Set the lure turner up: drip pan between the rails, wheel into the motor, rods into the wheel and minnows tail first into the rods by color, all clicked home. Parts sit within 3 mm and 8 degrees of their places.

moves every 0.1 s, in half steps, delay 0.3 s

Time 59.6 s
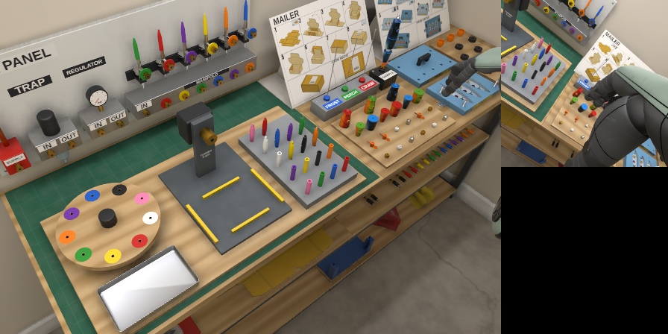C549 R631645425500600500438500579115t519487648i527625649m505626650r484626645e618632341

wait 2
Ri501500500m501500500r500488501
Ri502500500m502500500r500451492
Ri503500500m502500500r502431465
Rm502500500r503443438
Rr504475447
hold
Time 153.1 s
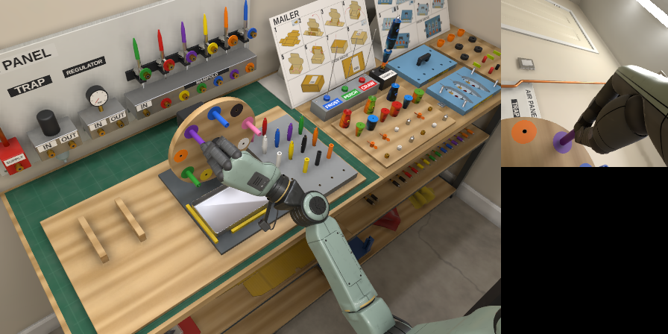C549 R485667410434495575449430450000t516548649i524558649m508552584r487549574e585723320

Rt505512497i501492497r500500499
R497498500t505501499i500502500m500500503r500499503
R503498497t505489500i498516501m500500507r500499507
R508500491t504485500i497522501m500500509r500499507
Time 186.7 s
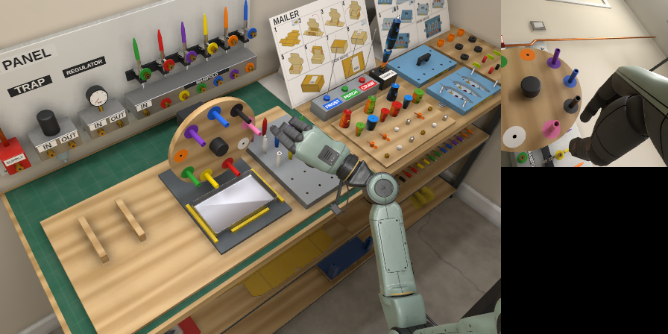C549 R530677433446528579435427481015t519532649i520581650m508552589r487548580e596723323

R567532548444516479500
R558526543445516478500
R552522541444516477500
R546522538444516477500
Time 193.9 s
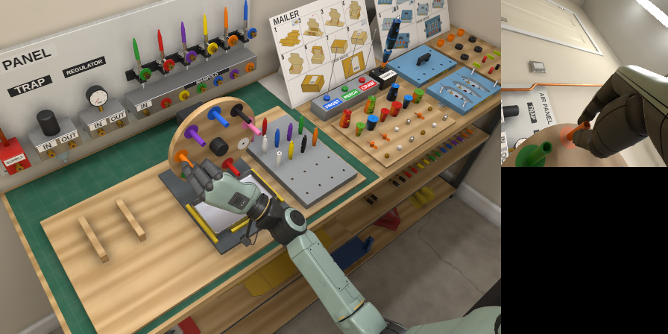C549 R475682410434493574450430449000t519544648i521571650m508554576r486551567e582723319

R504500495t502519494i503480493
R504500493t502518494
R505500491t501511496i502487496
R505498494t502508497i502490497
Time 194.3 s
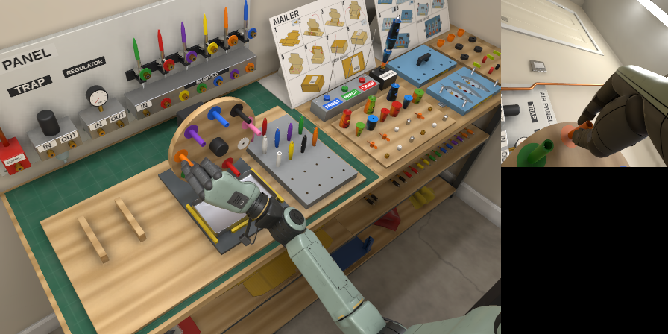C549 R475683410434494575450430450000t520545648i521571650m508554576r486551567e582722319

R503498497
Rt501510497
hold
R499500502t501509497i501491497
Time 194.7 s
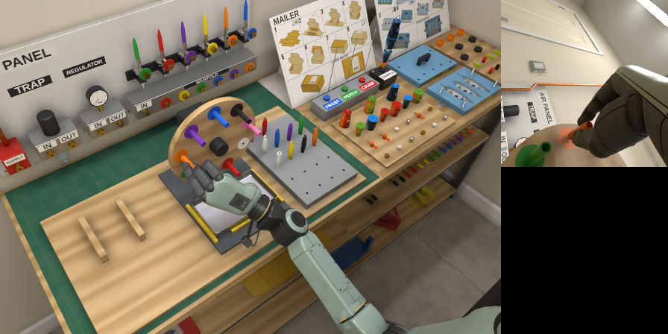C549 R476682409434494575450430450000t520544648i522570650m508554575r486551567e583723318

R496500505t501508498i500492498
R495500506
R496500505t501507498
Ri501492497
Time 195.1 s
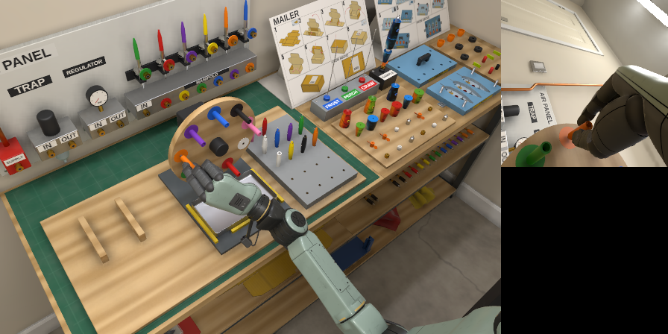C549 R475683409434494575450430450000t520544648i522570650m508554575r486551567e583723318

hold
Ri501493498r500500501
R500500503m500500501
R498500506
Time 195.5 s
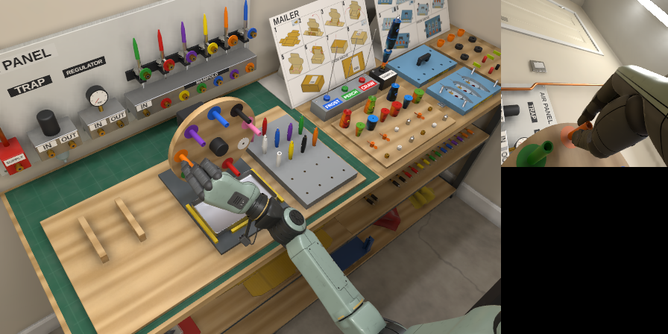C549 R475682410434494575450430450000t520544649i521570650m508554575r486551567e582722319

R496500507
Rt501508498i501491497
Rt501509498i502489497
Rt501511497i502488496
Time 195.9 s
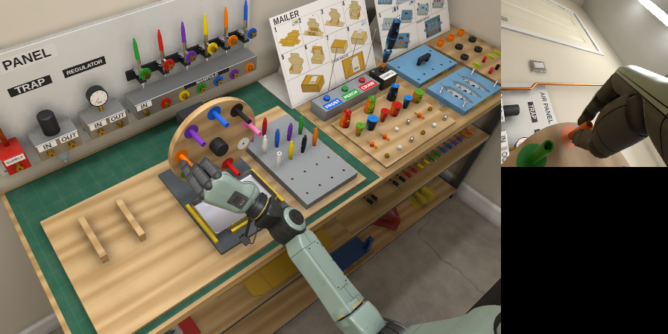C549 R474682410434494575450430449000t520544648i521571650m508554576r486551568e582722319

Rt501512496i502487495
Rt501513496i502486495
R499500502t501512496i502487496m500500499r500500499
R501500498t501510497i502488496
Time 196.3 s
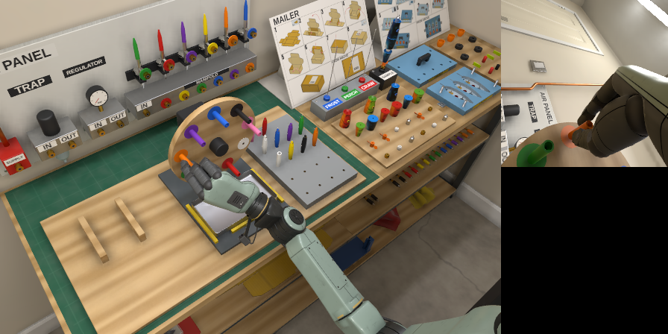C549 R474682410434494575450430449000t520545649i522571650m508554576r486551568e582722320

hold
Rt501507498i501492497
Rt501503499i501495499m500500501r500500501
Rm500500502r501499502
Rt500502499i500497499r500500501
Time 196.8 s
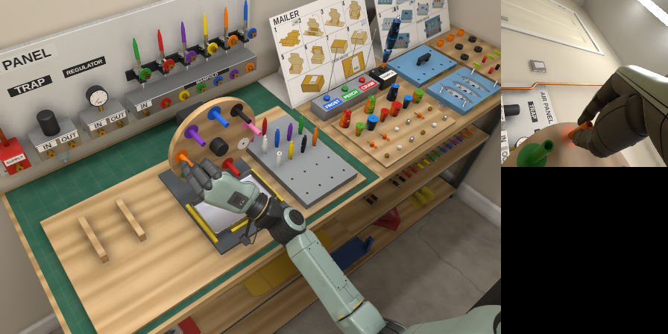C549 R475683410434494575450430450000t520545648i521571650m509554575r486551567e582722319

Rt500501500i500499500m500500499r500500499
Rt500501500i500500499
Rt499500500i500501500
Rt500499500
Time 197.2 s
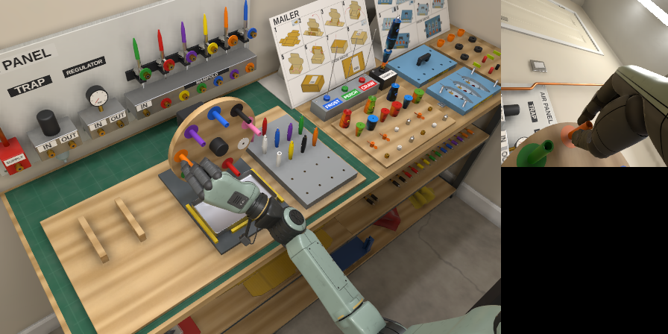C549 R475682410434494575450430450000t520543649i522571650m509554577r486551568e582722319

Ri500501500
Rt500496500i499504500
Rt500491500i499509499m500500502r500499505
Rt500491500i499507500m500499509r500497507
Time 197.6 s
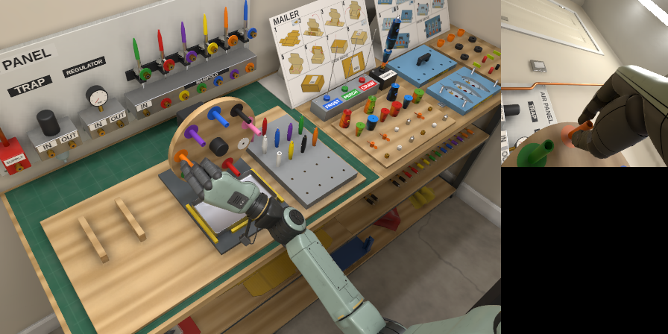C549 R475683410434494575450430450002t520543649i521573650m509554575r486551567e582722319

Ri500503500m500499506r500498509
R500500500i500499500m499499505r500499507
Rm499500503
Ri500499500r500500502
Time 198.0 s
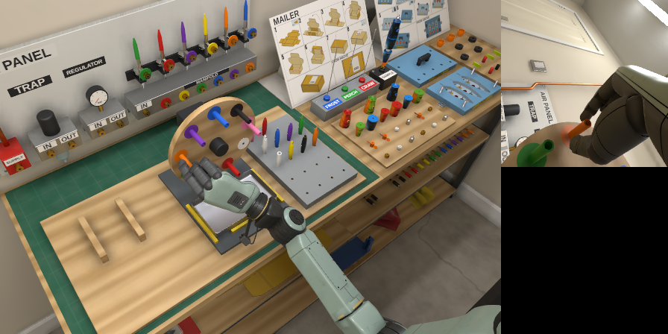C549 R475683410434494575450430450014t519534649i520581650m509553581r486549573e582722319

Rm500500503r500500501
Rm500500503
hold
Rm500500503r500500501
hold
R504500495
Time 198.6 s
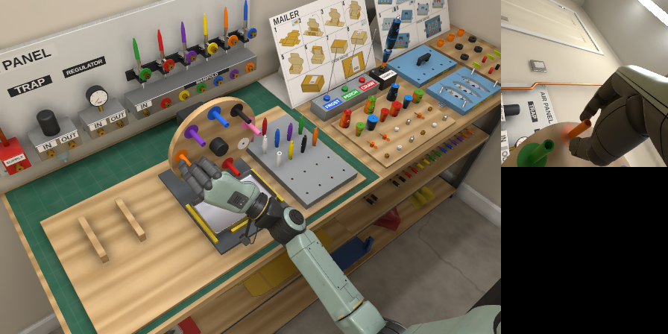C549 R475683410434494575450430450014t519533649i521580650m508552587r486548579e582722319

R511500483m500501501
R518500476
R520498473
R518500476
R509500486
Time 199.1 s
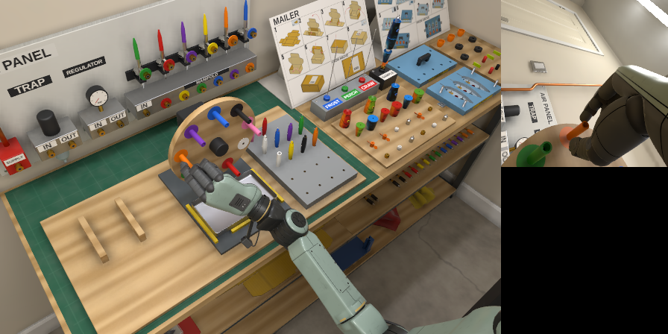C549 R476683408434494575450430450014t519533649i521580650m508552589r486548580e583723318

hold
hold
R500496500t500501500
R500494500t500505500i500496500
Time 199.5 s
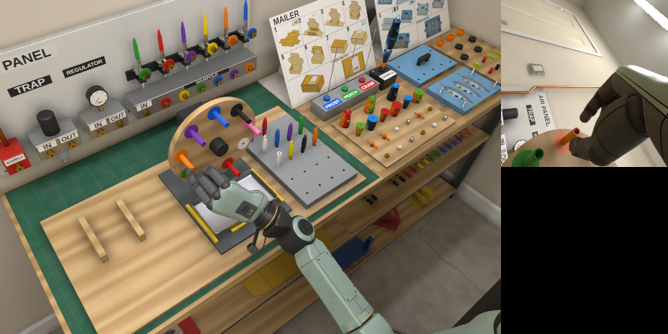C549 R479683404434494575450430450014t519533649i521580650m508553590r486548580e587724313

hold
Rt500505500i500495500
R497500500t500504500i501495500
Rt500504500i501495500
R499500502t500504500i501495500
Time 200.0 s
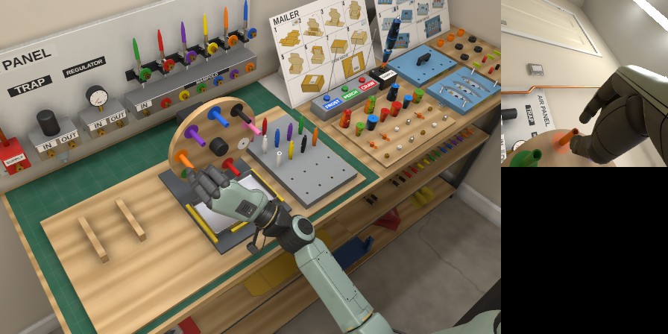C549 R479682404434494575450430450009t520537649i521577650m508553590r486548580e586724314

Rt500504500i500495500
R499500502t500505500i500495500
R499500502t499505500i500495500
R497500503t500505500i501495500
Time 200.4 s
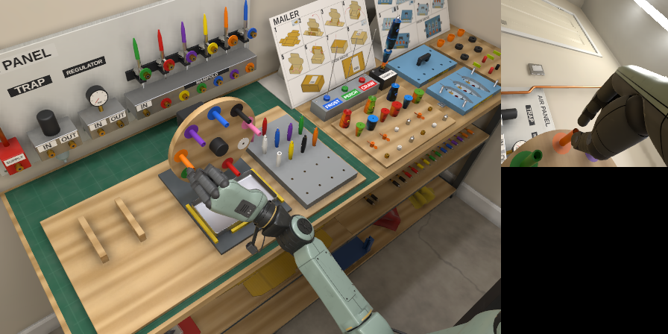C549 R479682404434494575450430450001t520541649i522571650m508553590r486548580e586724314

Rt500503500i501495500
Rt501503498i501496498m500500499r500500499
R496500505t501508497i501491497m500500496r500500497
R485500518t501510497i501491497r500500496
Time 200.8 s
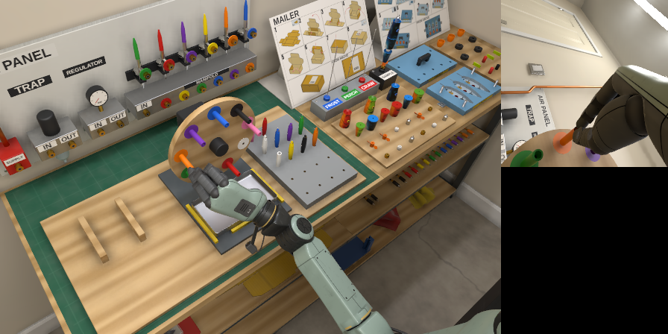C549 R478682405434494575450430450000t519547649i522566651m508553590r486548580e586724314

R476500529m500500496r500500496
R482502521500502500500t501512497i501491497m500500496r500500497
R494500510i502490496m500500496r500500497
R502500504t502513496m500500496r500501497
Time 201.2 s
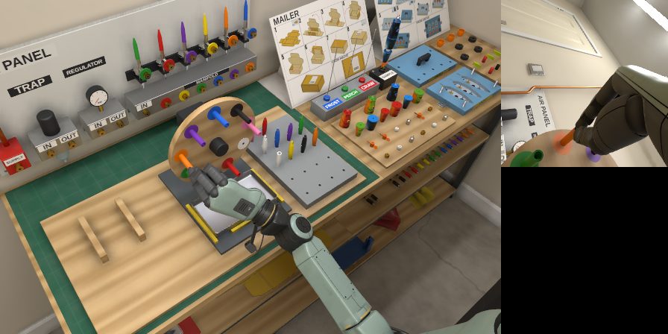C549 R478682405433493574450430449000t519548648i522562650m508553586r486548577e585724315

Rm500500496r500501497
Rm500500496r500501497
R500500503m500500497r500501497
Rm500501497r500501497
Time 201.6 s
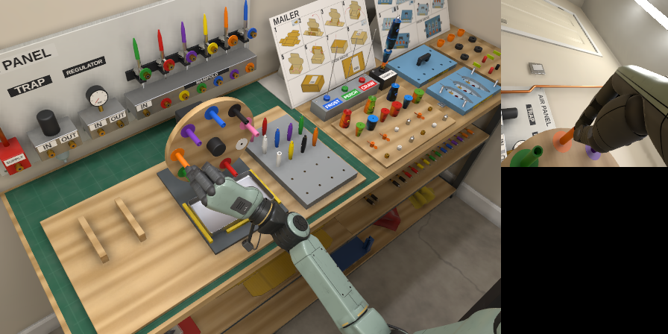C549 R477682406434493575450430449000t519549649i523563650m508553581r486549573e584724316

Rt501511496r500501498
R500500500r500502498
Rr500501499
hold
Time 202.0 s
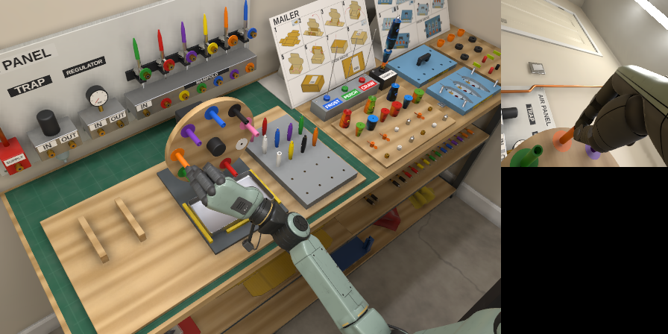C549 R477682406434493575450430450000t519550649i523563650m508553577r486550569e584724316

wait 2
Rt501506498i501493498m500500502r500499502
Rt501494500i499505500m500499507r500498507
R500498503t500483500i498516500m500497510r500498507
Rt500483500i497518500m500499509r500499507
Ri498516500m500499505r500499506
